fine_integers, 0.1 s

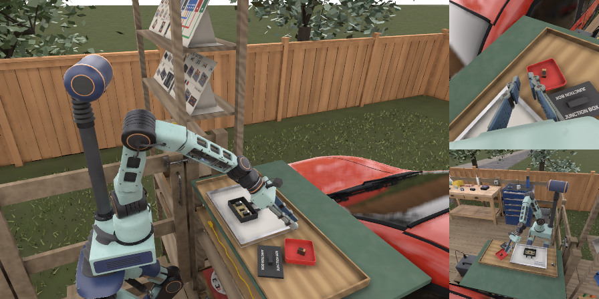R 582 -201 965, 64 -31 -71, -46 -89 -3, 24. Camera 119 -931 1678, 25 85 -46, 96 -27 1
58244,-20076,96513,26809,-6739,11247,2392

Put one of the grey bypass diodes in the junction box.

57804,-16748,96721,27425,-4654,12190,2392
